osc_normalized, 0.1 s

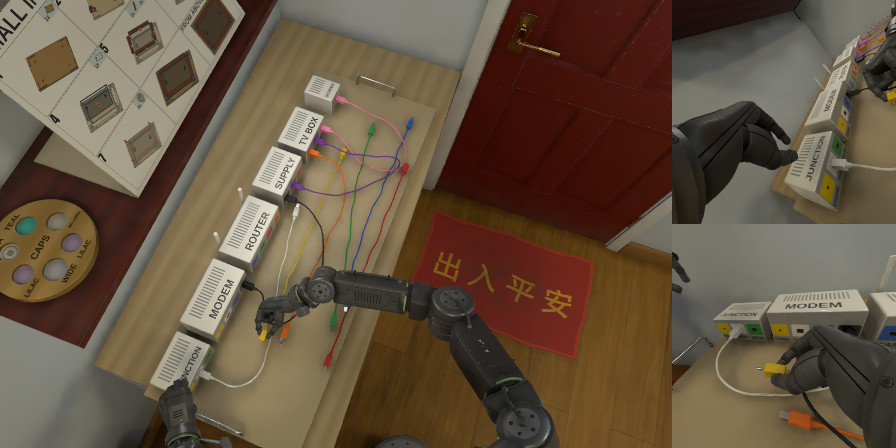R 618 -61 67, -25 71 -66, 96 27 -7, 2, tips 12 29 104, 14 50 106, 5 37 54, -8 34 49, -18 34 44. L 629 148 171, 41 -23 -88, -77 44 -47, 4, tips 13 -28 105, 13 -51 105, 6 -37 62, -8 -34 55, -18 -33 50. Base. Camera 309 81 1397, 26 -33 -91, -74 -67 3

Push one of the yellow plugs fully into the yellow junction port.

[-0.004, 0.006, 0.040, 0.016, 0.047, -0.066, 1.00, 0.000, 0.000, 0.000, 0.000, 0.000, 0.000, 0.000, 0.000, 0.000, 0.000, 0.000, 0.000, 0.000, 0.000, 0.000, 0.000, 0.000, 0.000, 0.000, 0.000, 0.000, 0.92, 0.000, 0.000, 0.000, 0.000, 0.000, 0.000, 0.000, 0.000, 0.000, 0.000, 0.000, 0.000, 0.000, 0.000, 0.000, 0.000, 0.000, 0.000]
